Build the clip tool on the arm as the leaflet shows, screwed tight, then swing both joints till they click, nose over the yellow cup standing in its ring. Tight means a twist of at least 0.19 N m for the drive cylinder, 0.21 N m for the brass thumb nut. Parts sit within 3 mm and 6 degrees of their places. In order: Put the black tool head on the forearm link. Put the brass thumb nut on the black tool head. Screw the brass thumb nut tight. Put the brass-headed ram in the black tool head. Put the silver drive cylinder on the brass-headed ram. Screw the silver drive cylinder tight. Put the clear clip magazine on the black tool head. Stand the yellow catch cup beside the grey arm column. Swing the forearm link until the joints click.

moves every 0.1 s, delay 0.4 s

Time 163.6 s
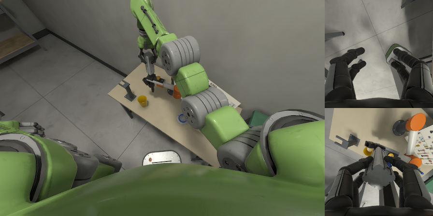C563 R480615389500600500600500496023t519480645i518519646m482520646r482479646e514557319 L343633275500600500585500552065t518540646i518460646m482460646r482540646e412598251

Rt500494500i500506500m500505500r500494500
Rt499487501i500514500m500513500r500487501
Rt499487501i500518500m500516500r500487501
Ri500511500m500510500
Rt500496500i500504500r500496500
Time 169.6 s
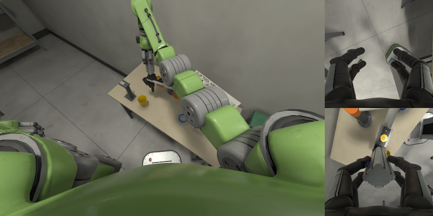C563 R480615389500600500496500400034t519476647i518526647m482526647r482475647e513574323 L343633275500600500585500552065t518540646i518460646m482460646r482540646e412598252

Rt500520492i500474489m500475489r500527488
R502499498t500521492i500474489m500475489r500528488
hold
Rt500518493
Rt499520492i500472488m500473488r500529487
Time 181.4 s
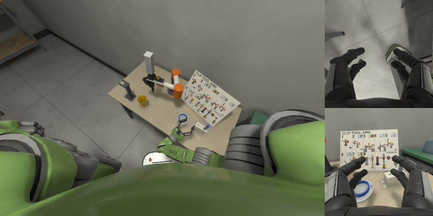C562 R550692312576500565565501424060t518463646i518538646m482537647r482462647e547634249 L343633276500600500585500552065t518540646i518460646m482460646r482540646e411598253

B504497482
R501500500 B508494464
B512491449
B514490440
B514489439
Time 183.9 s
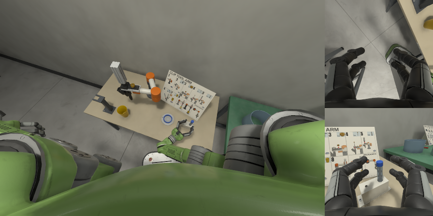C562 R550698313576499565565501424052t518467646i518534646m482534647r482466647e542635252 L343634276500600500585500553065t518540646i518460646m482460646r482540646e411599253

R501500499t500504499i500495499m500494499r500506499
Rt500499501i500501501m500503501r500497501
hold
Ri500502501
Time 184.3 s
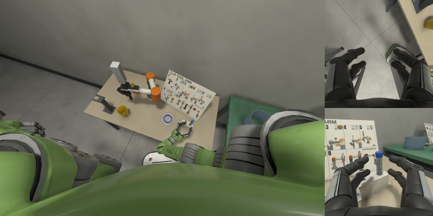C562 R550704312576499565565500424044t518470646i518530646m482529646r482471646e536638255 L343634276500600500585500552065t518540646i518460646m482460646r482540646e412599252

hold
hold
R504501502
R508503506e503503501
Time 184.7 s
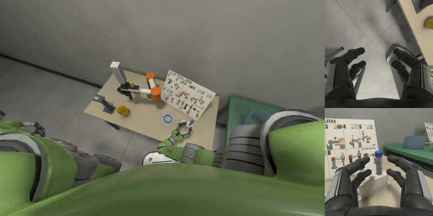C562 R550704312576500565565500424040t518472647i518528646m482528646r482472646e536637255 L343634276500600500585500552065t518540646i518460646m482460646r482540646e411599253

R511505509
R513506510
R514506510500500500500
R512505509
R510504507
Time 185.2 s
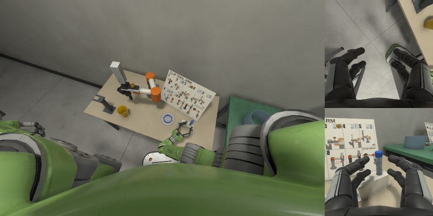C562 R552705313576500565565500424041t518471647i518529647m482529647r482471647e537638255 L343633276500600500585500552065t518540646i518460646m482460646r482540646e412599253

R507503505
R505502502
hold
hold
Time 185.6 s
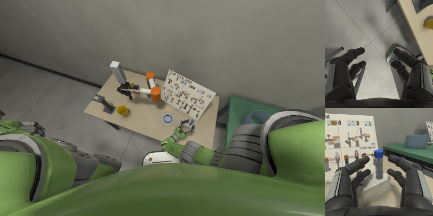C562 R557707318577500564564500423041t518471647i518529647m482529647r482471647e537639257 L343633276500600500585500552065t518540646i518460646m482460646r482540646e411598253

hold
R501500499
hold
hold
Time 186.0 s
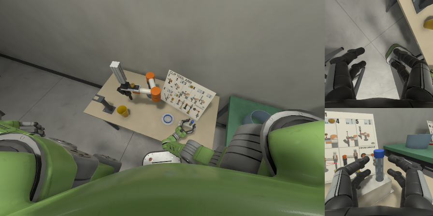C562 R558708319576500565565500424041t518471647i518529647m482529647r482471647e537639258 L343633276500600500585500552065t518540646i518460646m482460646r482540646e411598253

Rt500506500i500495500m500495500r500505500
hold
Rt500506500i500495500m500495500r500505500
Rt500506500i500495500m500495500r500505500
Rt500506500i500495500m500495500r500505500
Rt500506500i500495500m500495500r500505500
Rt500506500i500495500m500495500r500505500
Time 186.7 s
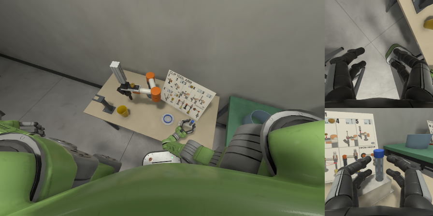C562 R558708319576500565565500424032t518476647i518525647m482525647r482475647e537639258 L343633276500600500585500552065t518540646i518460646m482460646r482540646e411598253

Rt500506500i500495500m500495500r500505500
Rt500501500i500499500m500495500r500505500
Rm500500499r500505500
Rt500503499i500497499m500498499r500501500
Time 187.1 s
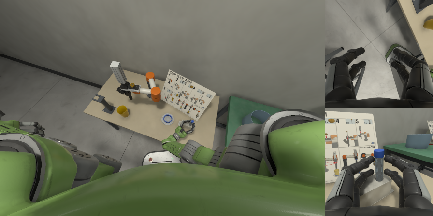C562 R558708319576500565565500424020t518483647i518520647m482520647r482480647e537639258 L343633276500600500585500552065t518540646i518460646m482460646r482540646e411598253

Rt500510496i500488496m500489496r500509496
Rt500516494i500480492m500480492r500517492
Rt500518492i500475489m500474489r500522489
R501496499m500476489e507501495
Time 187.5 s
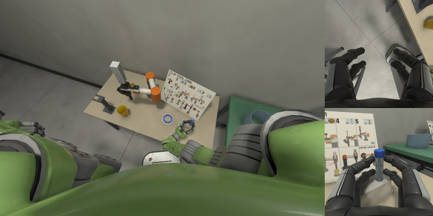C562 R558708319576500565565500424019t518484647i518519647m482518647r482484647e537639258 L343633276500600500585500552065t518540646i518460646m482460646r482540646e411598253

R501490499e512499490
R501484499e517497487
R501477499
R500473499
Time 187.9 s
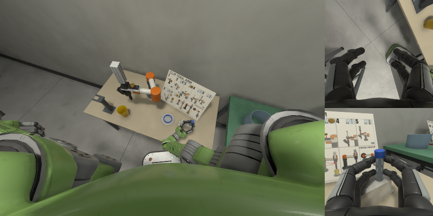C562 R559708319576500565565500424014t518487647i518517646m482517646r482486646e537639258 L343633276500600500585500552065t518540646i518460646m482460646r482540646e411598253

R500472499
R501474499
R501479499
R501487500
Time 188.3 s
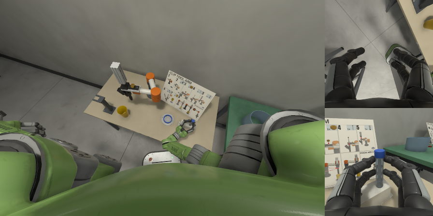C562 R559701319576500565565500424014t518487647i518517646m482516646r482486646e544639253 L343634276500600500585500553065t518540646i518460646m482460646r482540646e411599252

R501494500
hold
hold
hold
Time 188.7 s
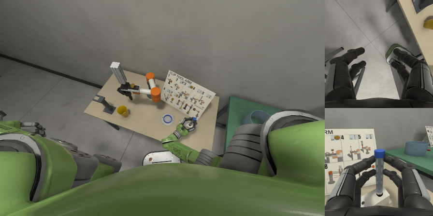C562 R558692319576500565565500424014t518487647i518517646m482516646r482486646e551635247 L343634276500600500585500552065t518540646i518460646m482460646r482540646e411599253

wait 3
R502501499
hold
R501500499
hold
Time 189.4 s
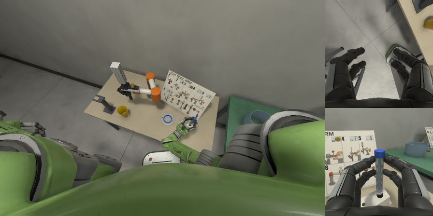C562 R558691319576500565565500424014t518487647i518517646m482516646r482486646e552634247 L343634276500600500585500552065t518540646i518460646m482460646r482540646e411599253

R500499499501500501500
R494497495504499506500
R486495490508498511500
R477492485513498518500
R469489482518497523500
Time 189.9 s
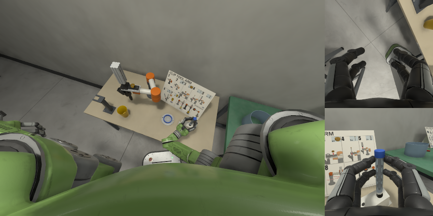C562 R558691319576500565565500424014t518487647i518517646m482516646r482486646e552635247 L343634276500600500585500552065t518540646i518460646m482460646r482540646e411599253

R462486477522496528500
R458485475524495532500
R456485474525496534500
R455487474525497534500
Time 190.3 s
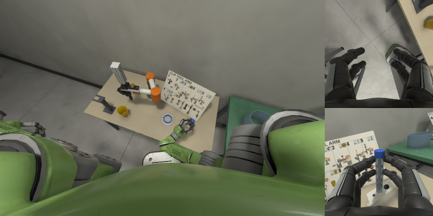C562 R551689315574506567564523427014t518487647i518517646m482516646r482486646e554634246 L343634276500600500585500552065t518540646i518460646m482460646r482540646e411599253

R454489476525497535500
R453491478524497536500
R453494480522498537500
R453497481521499538500
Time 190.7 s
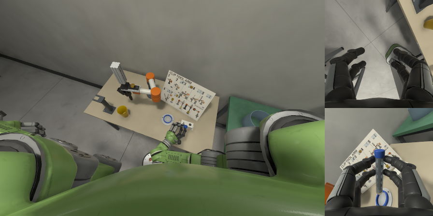C562 R532683304564513576547572448014t518487647i518517646m482516646r482486646e556632247 L343634276500600500585500552065t518540646i518460646m482460646r482540646e411599253

R453501483519500539500
R452503485518500540500
R453506488516499540500
R453507490515499540500
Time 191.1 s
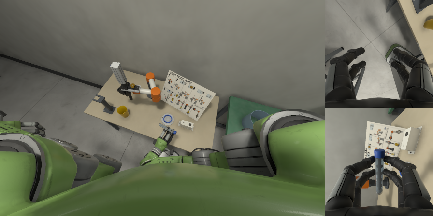C562 R513680296553517583503598478014t518487647i518517646m482516646r482486646e547630248 L343634276500600500585500552065t518540646i518460646m482460646r482540646e411599253

R453507492513500541500
R452506494512500542500
R451504498511500542500
R450501501510501542500
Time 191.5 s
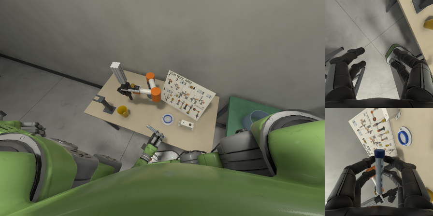C562 R492682290541522589449586502014t518487647i518517646m482516646r482486646e534630246 L343634276500600500585500552065t518540646i518460646m482460646r482540646e412599253

R449498504508501542500
R449495506506501543500
R449492509504502543500e472487500 Le499501500
R449489512503502543500
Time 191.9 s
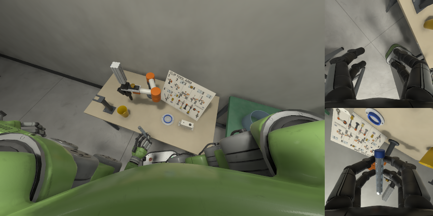C562 R471685289528526592410540516014t518487647i518517646m482516646r482486646e522630243 L343634276500600500585500552065t518540646i518460646m482460646r482540646e412599253

R449485516502502543500
R451483521500503543500
R454480527499503543500
R458478533498504543500
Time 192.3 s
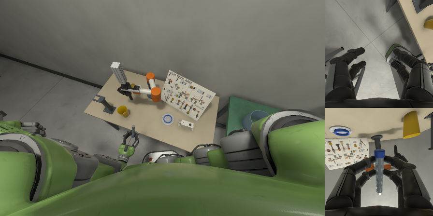C562 R449683292514531594404480521014t518487647i518517646m482516646r482486646e509627242 L343634276499600500585500552065t518540646i518460646m482460646r482540646e412600253

R464476539497504542500
R468474544495504541500
R474474548494504538500
R478472551494504536500
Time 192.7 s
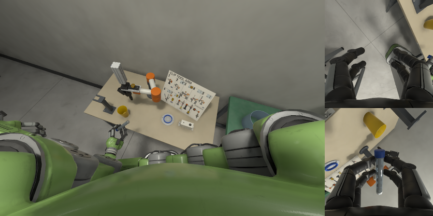C562 R429676301500534594435429526014t518487647i518517646m482516646r482486646e500623245 L343635276500600500585500552065t518540646i518460646m482460646r482540646e412600253

R483472552493504534500
R487471553492504533500
R490471554492504531500
R492471555492504530500
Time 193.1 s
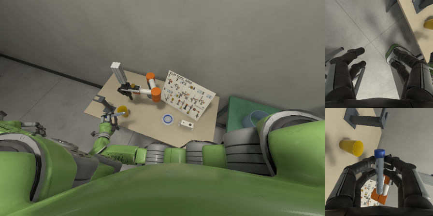C562 R415666320486537592485408536014t518487647i518517646m482516646r482486646e498621253 L343635276500600500585500552065t518540646i518460646m482460646r482540646e412600253

R493472555492504530500
R493472555492504530500
R493472554492503529500
R494474551492503527500
